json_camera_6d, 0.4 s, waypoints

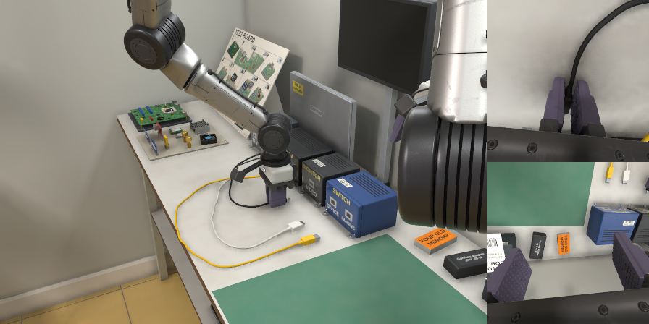R 289 -18 729, -18 78 60, -63 -56 54, 94. L 78 89 1116, 4 89 46, -30 -42 86, 12. Base. Camera 604, -5 -89 -45
{"right": {"position": [0.289, -0.018, 0.729], "rotation": [-0.755, 0.280, -0.593, -0.630, -0.561, 0.537], "gripper": 0.094}, "left": {"position": [0.078, 0.089, 1.116], "rotation": [-0.954, 0.173, -0.244, -0.296, -0.424, 0.856], "gripper": 0.012}, "base": [0.000, 0.000, 0.000]}

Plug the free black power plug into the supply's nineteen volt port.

{"right": {"position": [0.289, -0.018, 0.729], "rotation": [-0.755, 0.280, -0.593, -0.630, -0.561, 0.537], "gripper": 0.094}, "left": {"position": [0.079, 0.084, 1.113], "rotation": [-0.955, 0.173, -0.242, -0.294, -0.425, 0.856], "gripper": 0.000}, "base": [0.000, 0.000, -0.001]}
